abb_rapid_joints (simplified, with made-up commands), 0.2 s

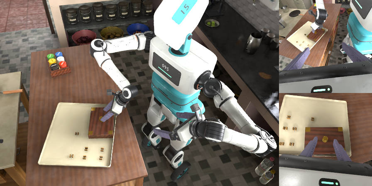R joints 96 17 -108 112 -112 100 141, 454 -130 104, 40 -40 -82, -71 -71 0, 63. L joints 42 79 -11 115 -45 90 -45, 340 235 337, 3 -76 -65, -100 -3 0, 128. Torso joints 394. Base. Camera 819 601 1164, -44 -52 -74, -79 62 3
T_ROB_R: MoveAbsJ [96.5,17.0,-108.0,111.9,-112.2,99.5,140.5], v10, fine, tool0;
T_ROB_R: g_MoveTo 62.7;
T_ROB_L: MoveAbsJ [42.0,78.9,-10.9,114.5,-44.8,89.7,-45.1], v10, fine, tool0;
T_ROB_L: g_MoveTo 128.0;
Set_torso [393.8];
Set_base [0.0,0.0,0.0];

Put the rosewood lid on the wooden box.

T_ROB_R: MoveAbsJ [95.0,17.8,-109.6,110.8,-114.5,97.7,139.8], v100, fine, tool0;
T_ROB_R: g_MoveTo 45.7;
